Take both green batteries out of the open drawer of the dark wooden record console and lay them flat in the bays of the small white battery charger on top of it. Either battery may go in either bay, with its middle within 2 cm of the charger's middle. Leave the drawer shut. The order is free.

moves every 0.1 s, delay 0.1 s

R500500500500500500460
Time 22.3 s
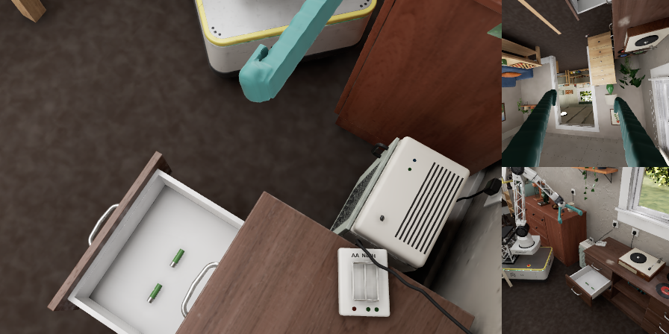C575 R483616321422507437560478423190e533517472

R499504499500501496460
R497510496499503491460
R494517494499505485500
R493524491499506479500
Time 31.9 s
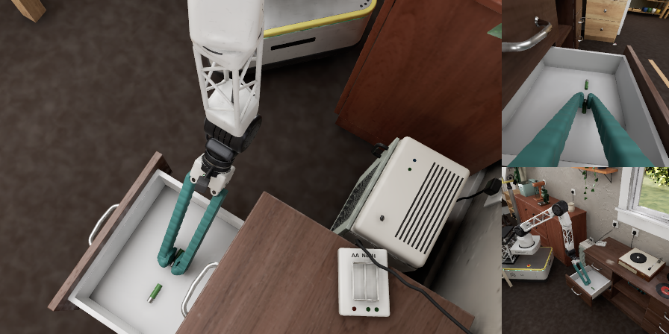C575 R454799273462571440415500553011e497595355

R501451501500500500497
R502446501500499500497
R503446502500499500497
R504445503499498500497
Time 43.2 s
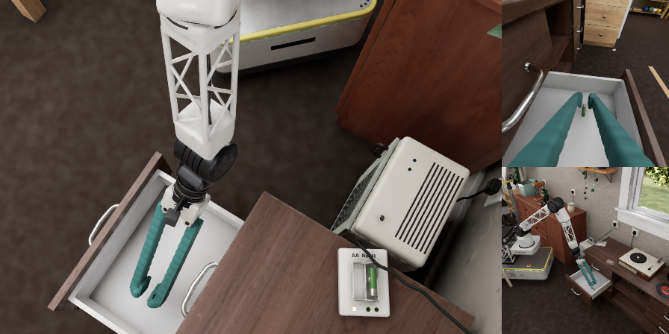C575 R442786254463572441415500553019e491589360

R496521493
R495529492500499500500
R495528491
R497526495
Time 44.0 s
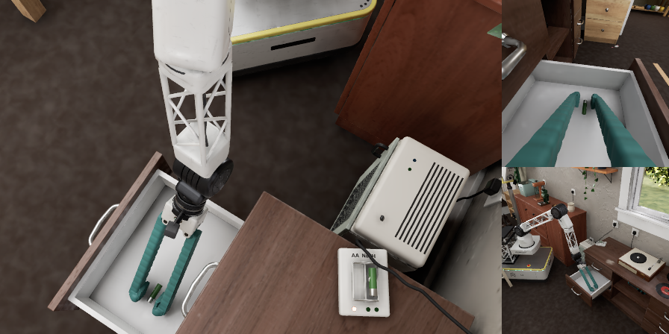C575 R440802251463572441415500553038e488603352

hold
R500500500500500500471
hold
hold
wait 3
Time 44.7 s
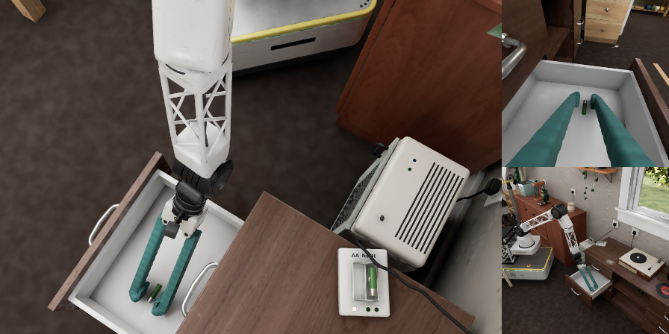C575 R440802251463572441415500553034e487603352

hold
R500500499
R500500500500500500496
R500500500
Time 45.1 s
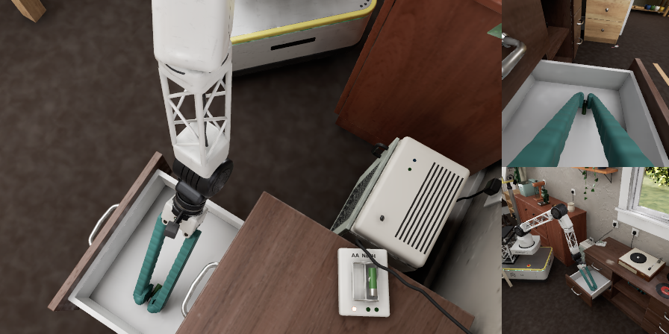C575 R440802251463572441415500553011e487603352

hold
hold
R500488500
R500474500
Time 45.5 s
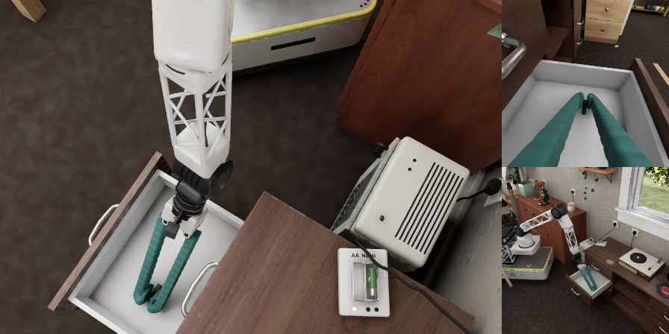C575 R440801251463572441415500553010e487603352

R500458500
R501451501
R503445503500499500500
R505445505499498499500
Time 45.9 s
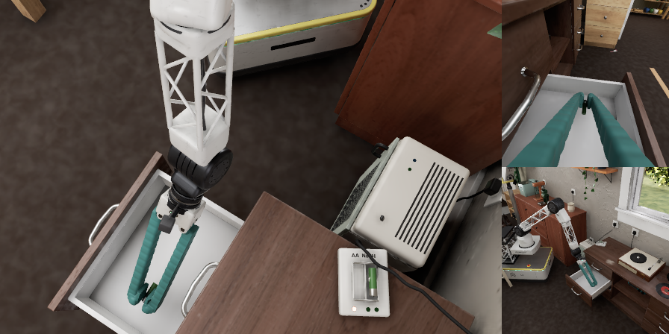C575 R441780251464572440415500552010e490586363

R507445507498497499500
R508446508498497499500
R508446508498497499500
R509446509498496499500
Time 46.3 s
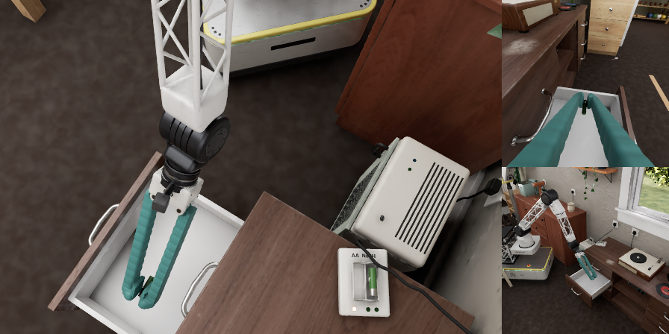C575 R444759254467570437413503549010e491572375

R510446509498496499500
R512447509498496499500
R516449508497496498500
R521450507497495498500
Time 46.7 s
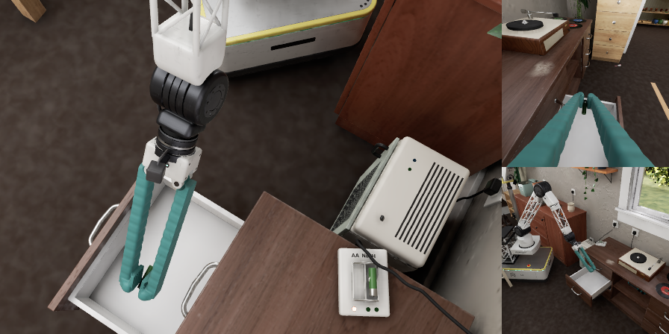C575 R449736258471568433410505544010e494556392

R529454507497494498500
R535458505496494498500
R541465504496494498500
R547471502495493498500
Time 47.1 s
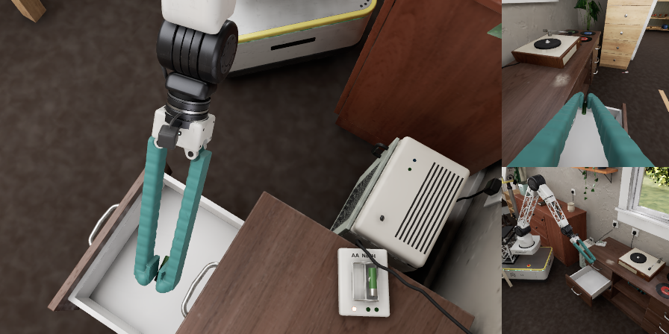C575 R464715260479564426407510535010e502541410

R551477500495492498500
R553483499495492497500
R555487498496493497500
R556492498496493497500
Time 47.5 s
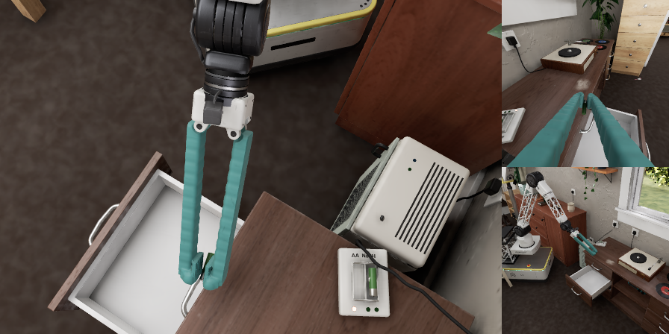C575 R484707260487560421405514527010e507538415

R555494497495492498500
R555494498495492498500
R556495498496492497500
R556495497496492497500
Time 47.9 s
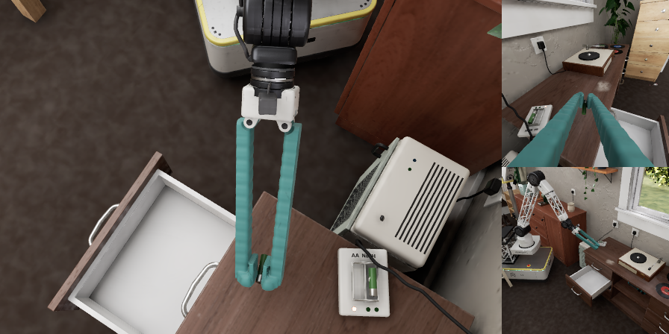C575 R508705259495555417403517517010e515537415

R555495497496492497500
R555494497496492498500
R555495498496492498500
R552495498496493498500
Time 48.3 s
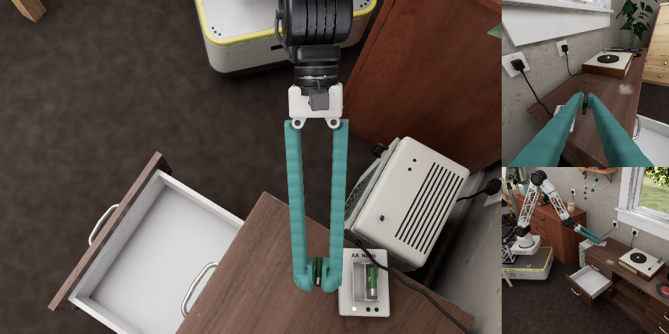C575 R532702257505550414402520506010e523538414

R543496498496494498500
R532497498497495498500
R517498499
R505498500499498499500
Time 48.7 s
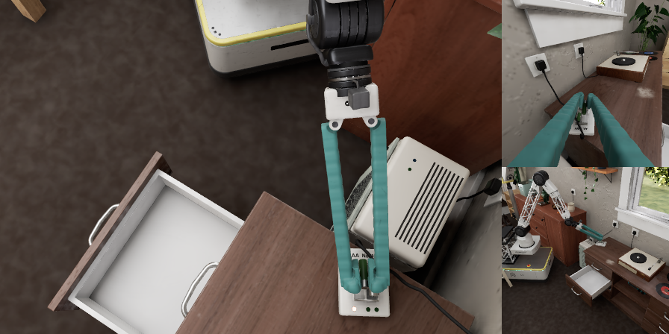C575 R549701257512546412402522498010e530539412

R500499500
hold
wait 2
R500500500
hold
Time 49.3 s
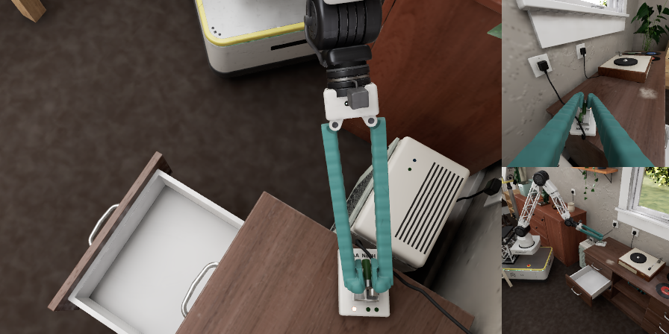C575 R549701257513546412403523497010e530540411

hold
R500511497
R499522494
R499527494
R500523497
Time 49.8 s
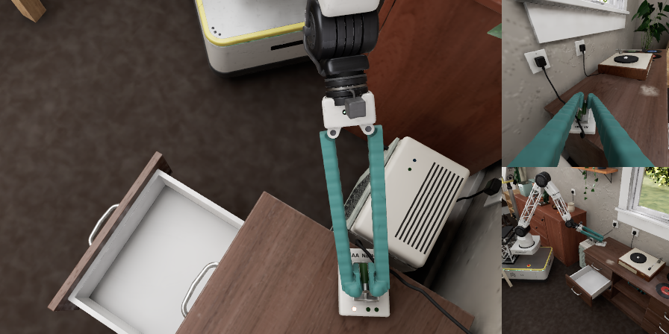C575 R549708255513546412403523497010e530544404

R500518499
R500512500
R500506500
R500502500
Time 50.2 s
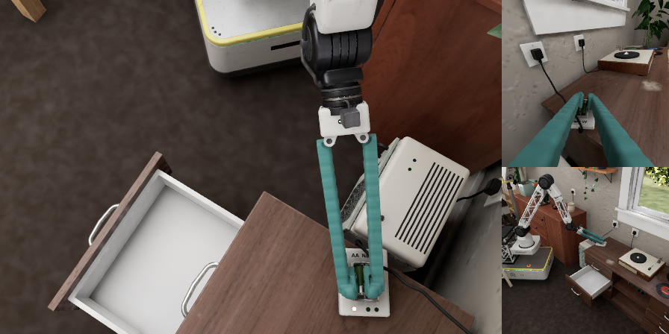C575 R549714254513546412403523497010e530548399

hold
hold
R500500500500500500510
R500500500500500500508
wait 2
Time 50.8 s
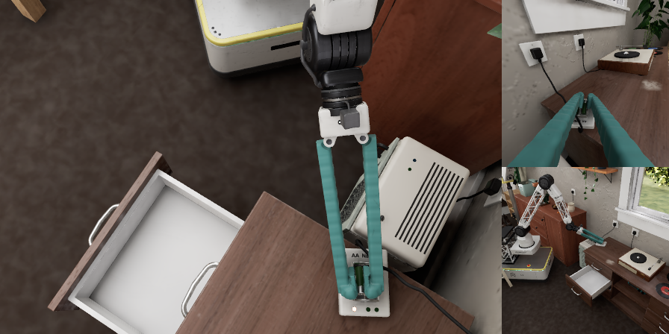C575 R549714254513546412403522497010e530548399

hold
hold
hold
hold
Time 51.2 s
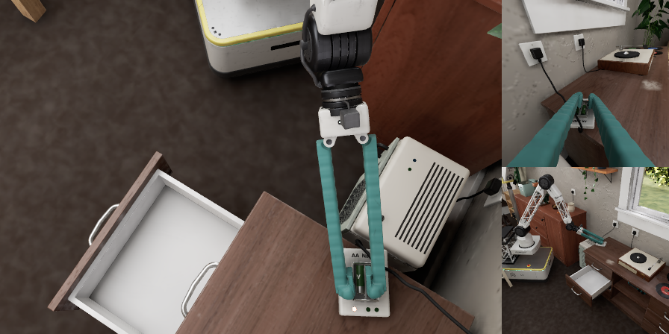C575 R549714254513546412403523497019e530548399

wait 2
R499488503
R496476506
R482473511501499501500
R467480514502498502500
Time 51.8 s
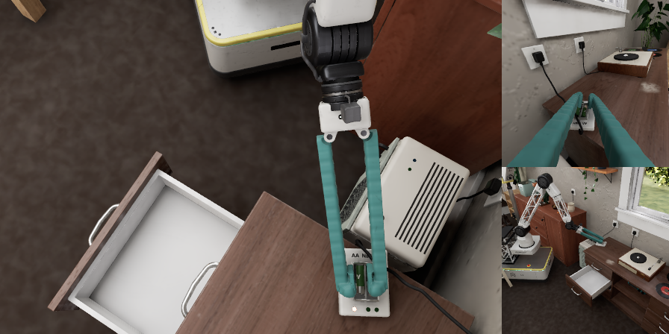C575 R548709256513545412403523497019e530545403

R454488515502498503500
R448498514502498503500
R446503513502498504500
R446503514502498504500
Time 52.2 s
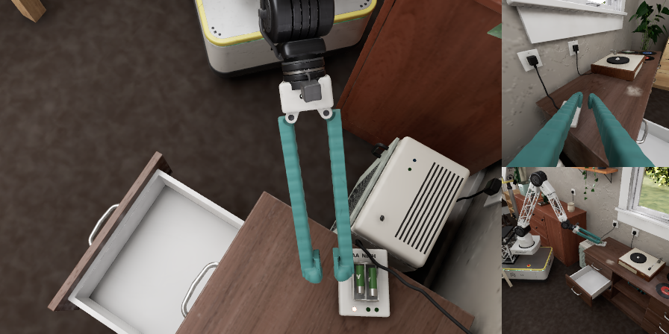C575 R527704263515548414402519494019e514538413

R446503514502498504500
R446504514502499504500
R447505514502499504500
R447507514501499504500
